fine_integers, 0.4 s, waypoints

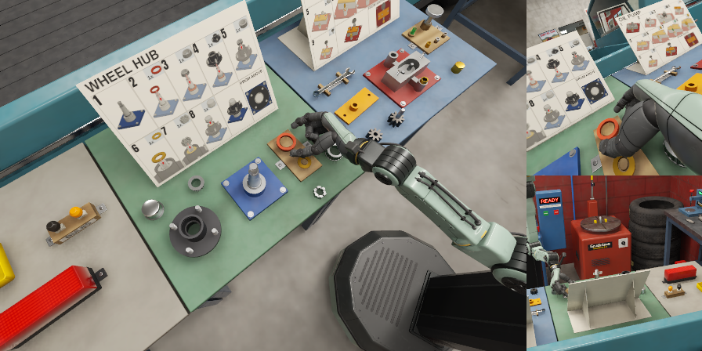R 661 -74 49, 74 35 -57, 43 -90 0, 45, tips 20 12 149, 19 100 150, 8 52 90, -13 49 80. Camera 555 319 709, 18 -35 -92, -87 -49 1
66089,-7443,4883,-25567,-5705,-13314,4463,1959,1232,14879,1911,9961,15027,771,5250,8983,-1313,4856,7988

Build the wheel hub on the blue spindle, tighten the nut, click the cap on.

67920,-6619,2937,-25554,-5621,-13226,3485,1958,1949,14881,1913,9253,15028,772,5268,9042,-1309,4797,7927
